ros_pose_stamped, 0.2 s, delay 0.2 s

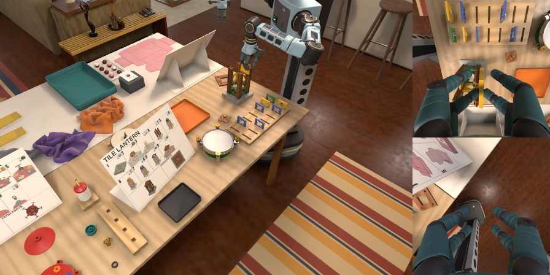R 379 -319 275, 1 0 -100, -31 -95 0, 36, tips 19 -26 131, 19 26 131, -19 26 131, -19 -25 131. L 416 284 291, 0 0 -100, 87 50 0, 30, tips 19 24 131, 19 -23 131, -19 -9 128, -19 9 127. Base. Camera 979 1539 1157, -17 -67 -72, -97 26 -1
right_pose: {position: {x: 0.3790, y: -0.3192, z: 0.2749}, orientation: {x: -0.988, y: 0.154, z: -0.003, w: 0.001}}
right_gripper: {position: 0.0361}
right_thumb: {thumb_x: 0.0186, thumb_y: -0.0260, thumb_z: 0.1312}
right_index: {index_x: 0.0186, index_y: 0.0262, index_z: 0.1313}
right_middle: {middle_x: -0.0186, middle_y: 0.0259, middle_z: 0.1311}
right_ring: {ring_x: -0.0186, ring_y: -0.0255, ring_z: 0.1308}
left_pose: {position: {x: 0.4156, y: 0.2843, z: 0.2907}, orientation: {x: -0.501, y: -0.865, z: -0.002, w: 0.000}}
left_gripper: {position: 0.0304}
left_thumb: {thumb_x: 0.0186, thumb_y: 0.0235, thumb_z: 0.1314}
left_index: {index_x: 0.0186, index_y: -0.0231, index_z: 0.1309}
left_middle: {middle_x: -0.0186, middle_y: -0.0092, middle_z: 0.1276}
left_ring: {ring_x: -0.0186, ring_y: 0.0095, ring_z: 0.1272}
base: {forward: 0.0000, left: 0.0000, turn_left: 0.000}

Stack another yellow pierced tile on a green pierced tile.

right_pose: {position: {x: 0.3793, y: -0.3197, z: 0.2746}, orientation: {x: -0.988, y: 0.154, z: -0.003, w: 0.002}}
right_gripper: {position: 0.0363}
right_thumb: {thumb_x: 0.0186, thumb_y: -0.0264, thumb_z: 0.1310}
right_index: {index_x: 0.0186, index_y: 0.0265, index_z: 0.1308}
right_middle: {middle_x: -0.0186, middle_y: 0.0252, middle_z: 0.1309}
right_ring: {ring_x: -0.0186, ring_y: -0.0257, ring_z: 0.1308}
left_pose: {position: {x: 0.4409, y: 0.2124, z: 0.2948}, orientation: {x: -0.505, y: -0.863, z: -0.002, w: 0.001}}
left_thumb: {thumb_x: 0.0186, thumb_y: 0.0240, thumb_z: 0.1313}
left_middle: {middle_x: -0.0186, middle_y: 0.0063, middle_z: 0.1194}
left_ring: {ring_x: -0.0186, ring_y: -0.0056, ring_z: 0.1194}
